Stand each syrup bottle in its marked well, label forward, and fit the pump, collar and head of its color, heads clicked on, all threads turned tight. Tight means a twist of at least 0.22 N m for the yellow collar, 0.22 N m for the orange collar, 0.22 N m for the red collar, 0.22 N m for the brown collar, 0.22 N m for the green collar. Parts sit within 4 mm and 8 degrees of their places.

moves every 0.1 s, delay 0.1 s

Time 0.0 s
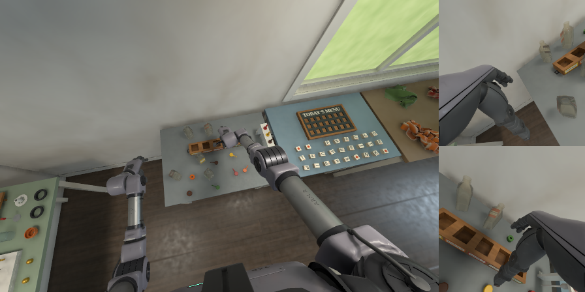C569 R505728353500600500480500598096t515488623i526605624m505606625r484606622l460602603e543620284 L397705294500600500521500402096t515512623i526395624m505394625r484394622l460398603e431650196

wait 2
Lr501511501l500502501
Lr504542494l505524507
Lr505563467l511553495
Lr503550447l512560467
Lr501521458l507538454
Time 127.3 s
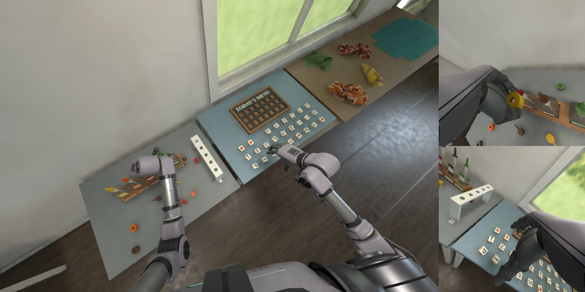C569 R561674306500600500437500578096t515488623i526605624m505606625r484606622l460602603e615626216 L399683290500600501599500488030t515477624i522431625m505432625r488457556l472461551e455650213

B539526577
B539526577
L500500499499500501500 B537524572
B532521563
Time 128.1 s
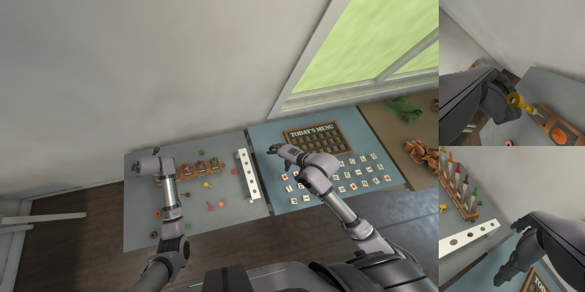C568 R569672305500600500438500578096t515488623i526605624m505606625r484606622l460602603e622625214 L406682292500600500599500487030t515477624i522431625m505432625r488457556l472461551e462648214

hold
hold
hold
hold
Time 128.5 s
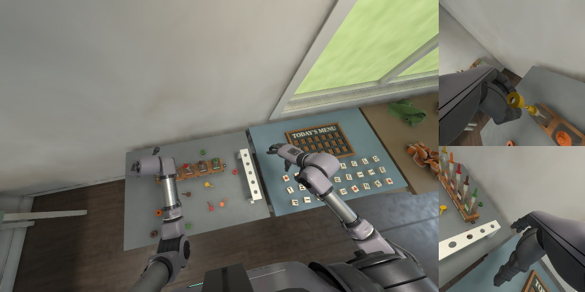C568 R572672303500600500439500579096t515488623i526605624m505606625r484606622l460602603e623624212 L409682292499600500599500485030t515477624i522431625m505432625r488457556l472461551e463648214

hold
L500502500500494500500
L500504501500486500500
L500506502500478500500
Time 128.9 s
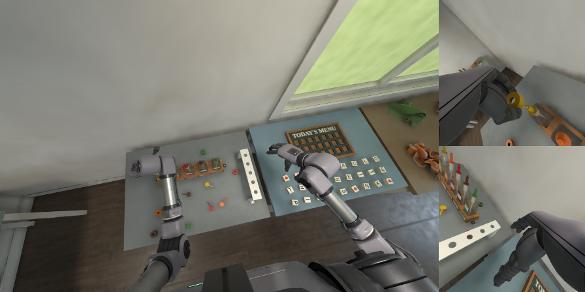C568 R572672303500600500439500579096t515488623i526605624m505606625r484606622l460602603e623624212 L409683292500600500600500494030t515477624i522431625m505432625r488457556l472461551e463648216

L501508502500472500500
L501509501500468500500
L500509501500468500500
L500509501500467500500
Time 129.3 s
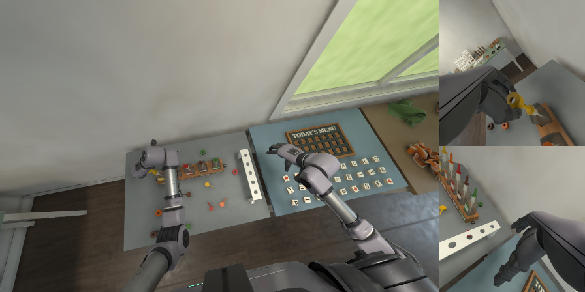C568 R572672303500600500439500579096t515488623i526605624m505606625r484606622l460602603e623624212 L409686293500600500593500536030t515477624i522431625m505432625r488457556l472461551e461645226

L500508502500470500500
L500507501500476500500
L500504501500483500500
L500502500
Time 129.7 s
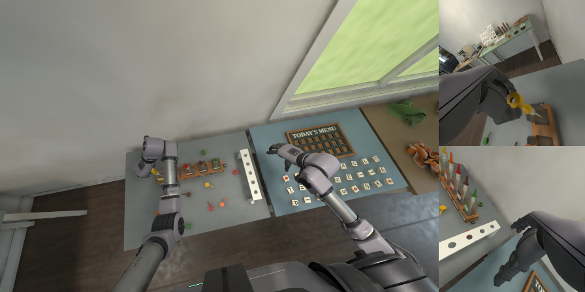C568 R572672303500600500439500579096t515488623i526605624m505606625r484606622l460602603e623625212 L409689293499600500575500566030t515477624i522431625m505432625r488457556l472461551e457642234

hold
L500500500499500499500
hold
L500500501500500500500
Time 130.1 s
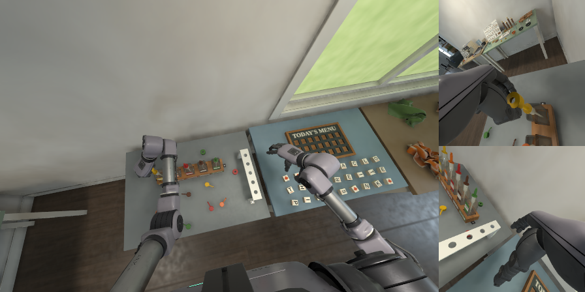C568 R572672303500600500439500579096t515488623i526605624m505606625r484606622l460602603e623624212 L409689294500600499574500568030t515477624i522431625m505432625r488457556l472461551e456642235

hold
L500502499
L500507499
L500513499
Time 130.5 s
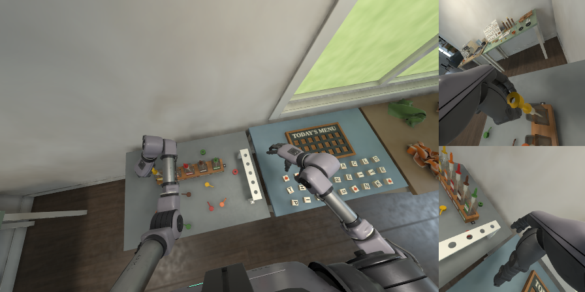C568 R572672303500600500439500579096t515488623i526605624m505606625r484606622l460602603e623624212 L409690293500600500574500568030t515477624i522431625m505432625r488457556l472461551e457642235

L500515500
L500514500
L500512500
L500511500
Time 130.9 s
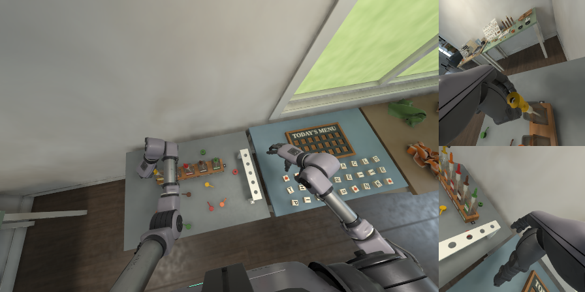C568 R572672303500600500439500579096t515488623i526605624m505606625r484606622l460602603e623624212 L409696293500600499574500567030t515477624i522431625m505432625r488457556l472461551e456642235

L500508500
L500507501
L500504500
hold
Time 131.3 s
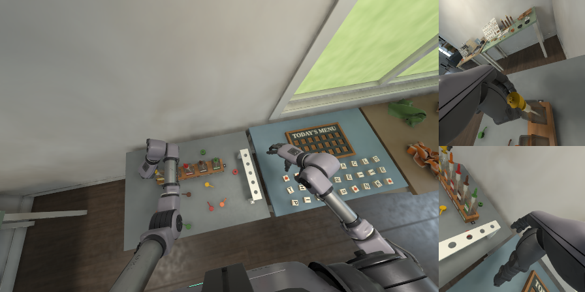C568 R572672303500600500439500579096t515488623i526605624m505606625r484606622l460602603e623624212 L409699293500600499574500568030t515477624i522431625m505432625r488457556l472461551e456642235

hold
L500502500501491500500t502476493i499514496m500511496l500499500
L500504500501480501500t502475493
L499508501501465501500
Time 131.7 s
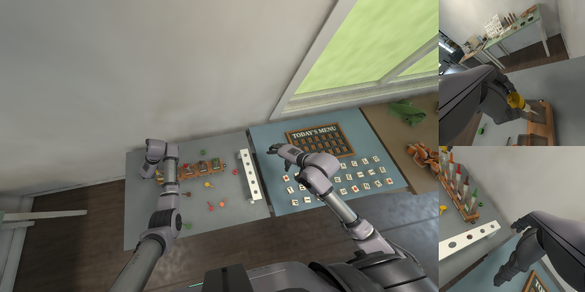C568 R572672303500600500439500579096t515488623i526605624m505606625r484606622l460602603e623624212 L409700293499600500565500576030t515477624i522431625m505432625r488457556l472460551e454640237

L500512501500454500500t503475492
L499511500500455500500
L500507500499465500500
L501505499500485499500
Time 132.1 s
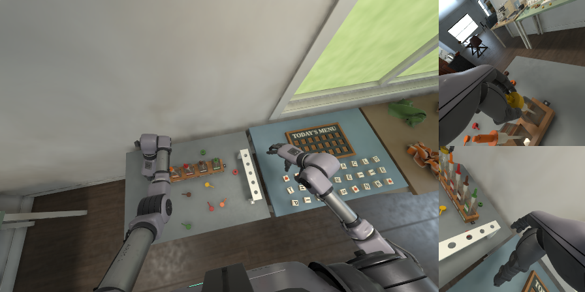C568 R572672303500600500439500579096t515488623i526605624m505606625r484606622l460602603e623624212 L409705293498600500512500599030t515477624i522431625m505432625r488457556l472460551e446632249

L500501500500506499500
L500501499500528499500
L500501500500542500500
L500501500500552500500
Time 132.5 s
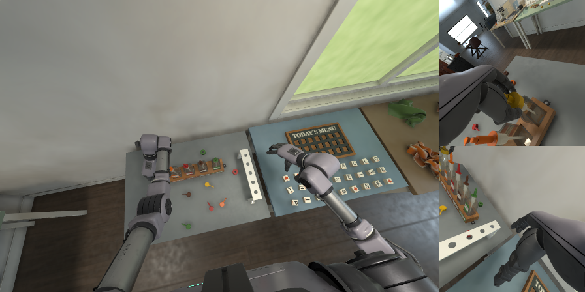C568 R572672303500600500439500579096t515488623i526605624m505606625r484606622l460602603e623624212 L409705293500600500540500592030t515477624i522431625m505432625r488457556l472460551e450636244

L500501500500557500500
L500501500501559501500
L500501500501560501500
L500501500501559501500
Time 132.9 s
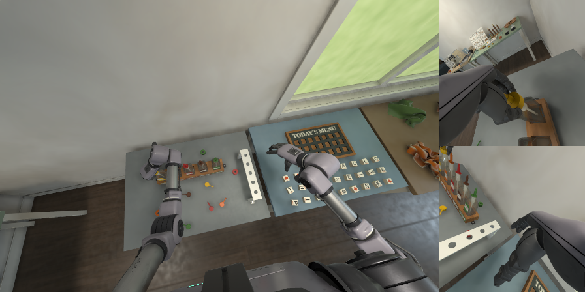C568 R572672303500600500439500579096t515488623i526605624m505606625r484606622l460602603e623624212 L409705293500600501594500534030t515477624i522431625m505433625r488457556l472460551e459645225

L500501500500558500500
L500501499501559500500
L500501499501560500500
L500501500501560500500
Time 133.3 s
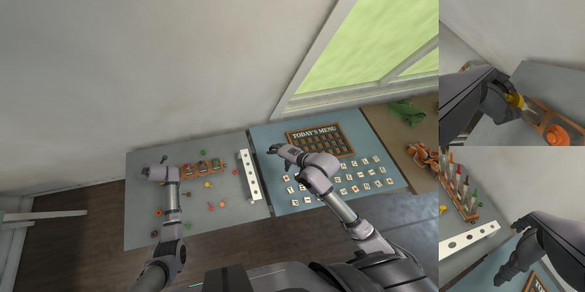C568 R572672303500600500439500579096t515488623i526605624m505606625r484606622l460602603e623624212 L409705293501600500589499455030t515477624i522431625m505433625r488457556l472460551e459650206

L500501500501559500500
L500501500501559500500
L500501500501559499500
L500501500500560499500
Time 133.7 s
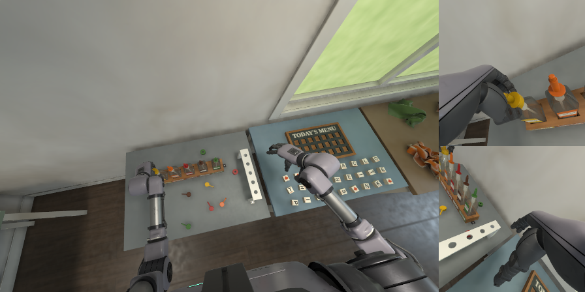C568 R572672303500600500439500579096t515488623i526605624m505606625r484606622l460602603e623624212 L409705294500600500527500404030t516477624i522431625m505433625r488457556l472460551e444650195

L500501500500558499500
L500501500500559499500
L500501500500559499500
L500501500500559499500
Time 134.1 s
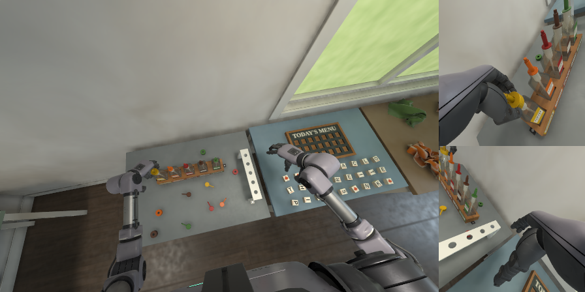C568 R572672303500600500439500579096t515488623i526605624m505606625r484606622l460602603e623624212 L409705294500600499448499415030t516477624i522431625m505433625r488457556l472460551e425645201

L500501500500558499500
L500501500499559499500
L500501500499559499500
L500501500499558499500
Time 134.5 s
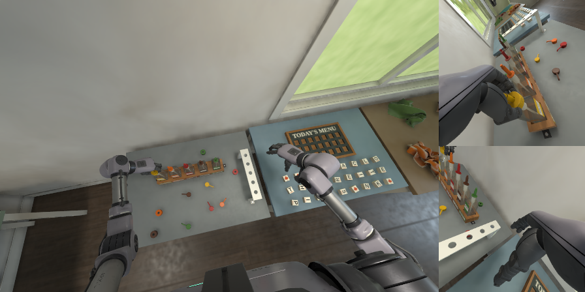C568 R572672303500600500439500579096t515488623i526605624m505606625r484606622l460602603e623625212 L409706294500600500402499479030t516476624i522431625m505433625r488457556l472460551e421640223

L500501499499560500500
L500501499499559500500t501476493i499515496
L501501499499559500500
L501501500499552501500
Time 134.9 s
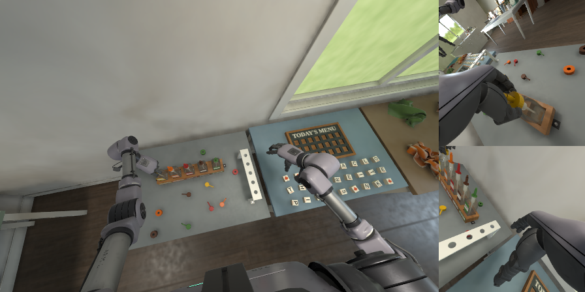C568 R572672303500600500439500579096t515488623i526605624m505606625r484606622l460602603e623625212 L409706294500600500418500558030t516476624i522431625m505433625r488457556l472460551e429630247

L501501500499546501500
L500500500499529501500
hold
hold
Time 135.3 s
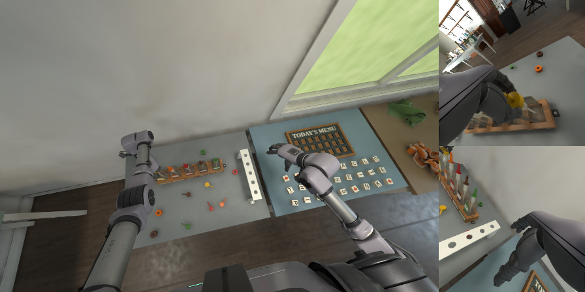C568 R572672303500600500439500579096t515488623i526605624m505606625r484606622l460602603e623625212 L409706293500600499450500586030t515477624i522431625m505433625r488457556l472460551e435626254

hold
L500501500t501481495i499511497m500509497
L500501500500498500500t500494499i500504499m500503499
L500500500500493500500t500501500i500499500m500499500
L500500500500486500500
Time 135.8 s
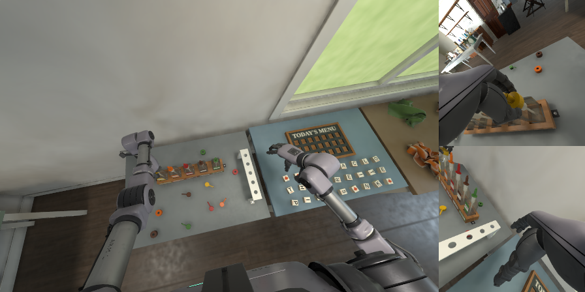C568 R572672303500600500439500579096t515488623i526605624m505606625r484606622l460602603e623624212 L409706294499600499446500584032t515478624i523430625m505432625r488457556l472460551e434626254

L500501499501469500500i500499500
L499501500501452500500t501500500i500499500m500499500
L498500499501443500500t501502500i500497500m500497500
L499499500501441499500t500505500i500496500m500494500r500501503l500501502
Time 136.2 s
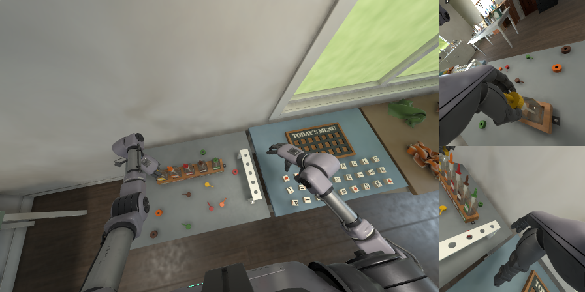C568 R572672303500600500439500579096t515488623i526605624m505606625r484606622l460602603e623624212 L409706294498600499408499540036t516479624i523428625m505429625r488457556l472460551e427632243

L500499499501442499500t500503500m500494500r500502506l500501504
L500499499501440499500r500502507l500501504
L501499500501440499500t500499500m500499500r500501505l500501505
L501500500501441499500m500501500r500501504l500501504
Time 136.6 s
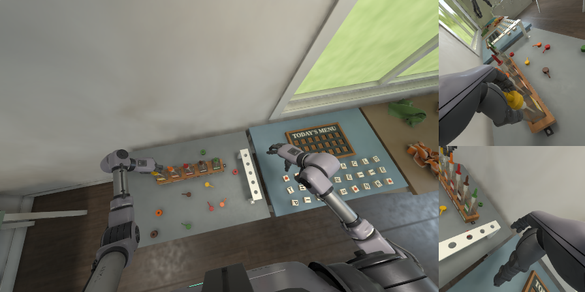C568 R572672303500600500439500579096t515488623i526605624m505606625r484606622l460602603e623624212 L409706293499600499408498461043t515482624i523425625m505423625r489460563l473461556e421641218

L501500500501440499500l500501504
L501500500501440500500
L501500500502440500500
L501500500502441501500
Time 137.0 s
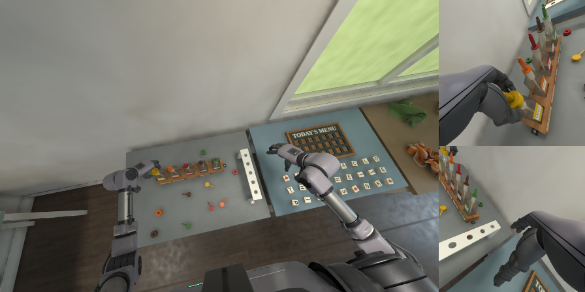C568 R572672303500600500439500579096t515488623i526605624m505606625r484606622l460602603e623624212 L409706293500600498468499405042t515481624i523425625m505424625r489460566l473462559e429647198

L500499500501442501500
L501499501501441501500
L501499501501441501500
L501500500500441501500
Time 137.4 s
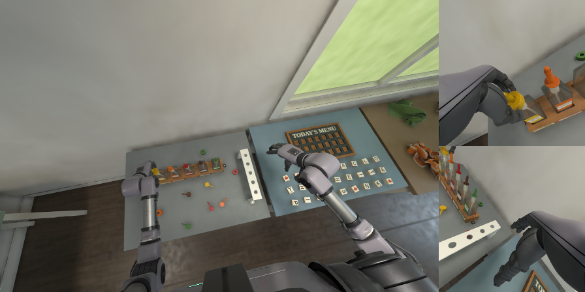C568 R572672303500600500439500579096t515488623i526605624m505606625r484606622l460602603e623625212 L409706293502600500548499412042t515481624i523425625m505424625r489460566l473462560e449650197

L500500500500441501500
L500500501499440502500
L501500501499441502500
L500499501499440501500
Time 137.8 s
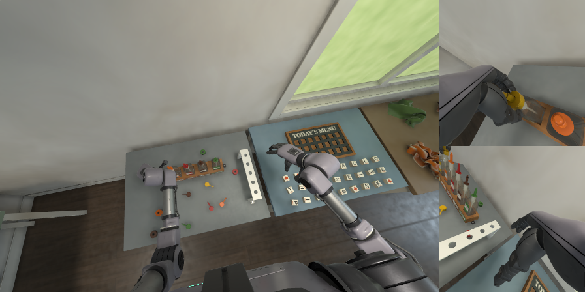C568 R572672303500600500439500579096t515488623i526605624m505606625r484606622l460602603e623625212 L409706293501600500597499475042t515481624i523425625m505424625r489460566l473462560e460649210

L500499501500440501500
L500498501499443501500
L500498500499446501500
L500498500499455500500
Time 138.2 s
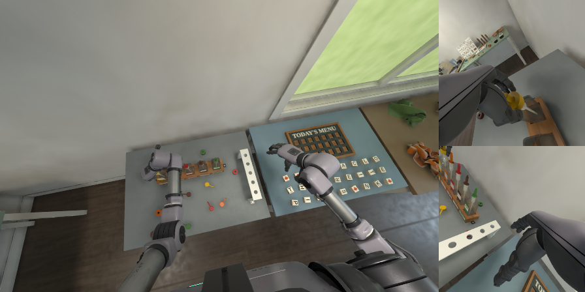C568 R572672303500600500439500579096t515488623i526605624m505606625r484606622l460602603e623624212 L409706294500600502585499553042t515481624i523425625m505424625r489460566l473462560e457644230

L500499499498471500500
hold
hold
L500500500500500500500
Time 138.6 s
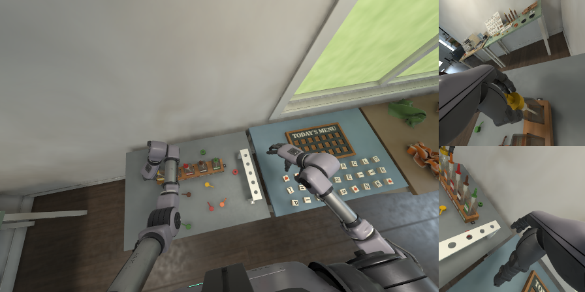C568 R572672303500600500439500579096t515488623i526605624m505606625r484606622l460602603e623625212 L409706293500600500569500572042t515481624i523425625m505424625r489460566l473462560e454641237

hold
Lt500499500i500502500m500502500
L500500501500501500500t500496500i499505500m500505500
L500500502500502500500i499505500m500505500
L500500502500502500500t500496500i499506500m500505500
L500500501500502500500t500496500i499506500m500505500
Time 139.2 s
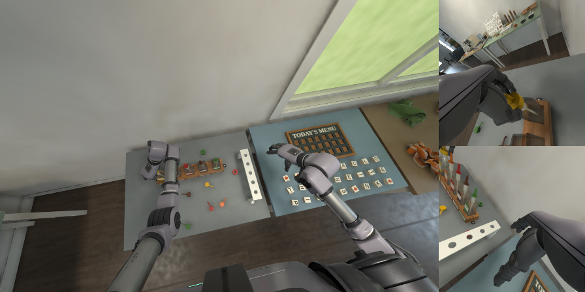C568 R572672303500600500439500579096t515488623i526605624m505606625r484606622l460602603e623624212 L409706294500600500570500571035t515479624i523430626m505429625r489460566l473462560e454641237

L500500500500504500500t500499500i500501500m500501500
L501500500500506500500t500490498i500505498m500504498r500499499l500500499
L501500500500511500500t501480495i499509497m500508497r500500497l500500497
L501500500500519500500t502474492i499513496m500512495
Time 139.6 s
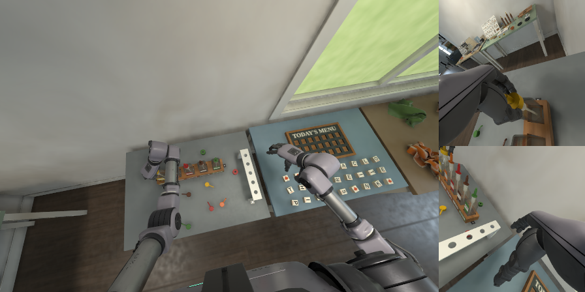C568 R572672303500600500439500579096t515488623i526605624m505606625r484606622l460602603e623624212 L409705294500600500575500567032t515478624i522431625m505431625r489460565l473462559e456642235

L500500500500534500500m500511496r500500497l500500498
L500500500500548500500t502475493i499514497m500513496r500500497l500500498
L501500500500556500500l500500498
L500500499501559500500r500500497l500500498
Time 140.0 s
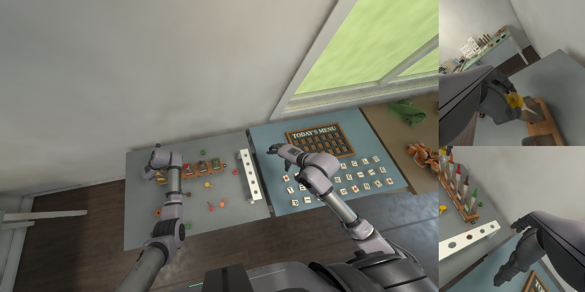C568 R572672303500600500439500579096t515488623i526605624m505606625r484606622l460602603e623624212 L409706294500600500598500520030t515476624i522432625m505431625r489460561l473462556e460647220

L500501499501559500500
L500501499501558500500i499514496r500499497l500499498
L500500500501558500500
L500500500501558499500
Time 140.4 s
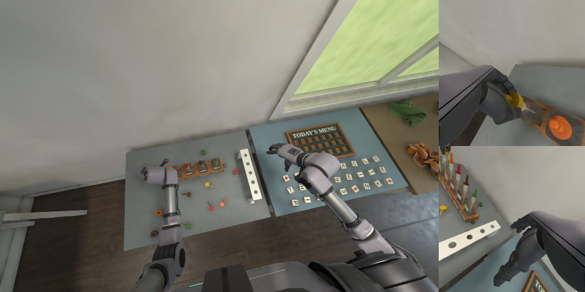C568 R572672303500600500439500579096t515488623i526605624m505606625r484606622l460602603e623624212 L409706294500600499582500442030t515476624i522432626m505431625r488459558l473462553e457650202

L500500500500558499500i499513496r500499499l500499498
L500500500500557499500
L500501500501559499500
L499501500501559499500r500499499l500499499
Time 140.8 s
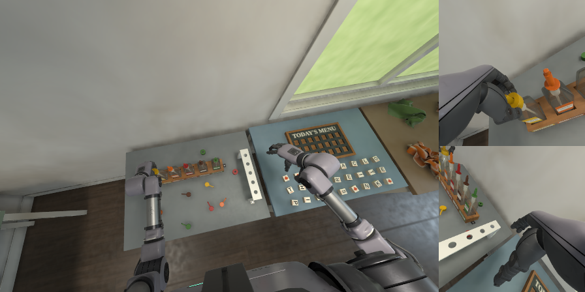C568 R572672303500600500439500579096t515488623i526605624m505606625r484606622l460602603e623624212 L409706294499600499513499401030t515477624i522432625m505432625r488458556l472461551e439649196

L499500500500558499500
L499501500499559499500
L499501500499559498500
L500500500500558498500
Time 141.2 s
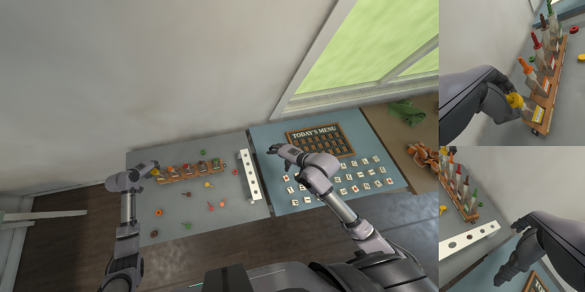C568 R572672303500600500439500579096t515488623i526605624m505606625r484606622l460602603e623624212 L409706294498600500437499423030t516477624i522432625m505432625r488457556l472460551e423644207

L499501500500558499500
L500501500499558499500
L500501500498559499500
L500501500498559500500
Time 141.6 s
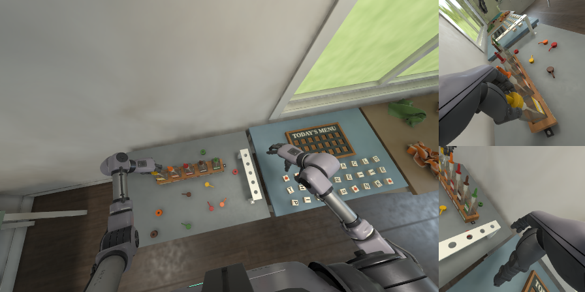C568 R572672303500600500439500579096t515488623i526605624m505606625r484606622l460602603e623625212 L409706294499600501400499493030t516477624i522432625m505432625r488457556l472460551e423637231

L501501500499558500500
L501501500499558500500
L501500500498552500500
L501500500498545501500
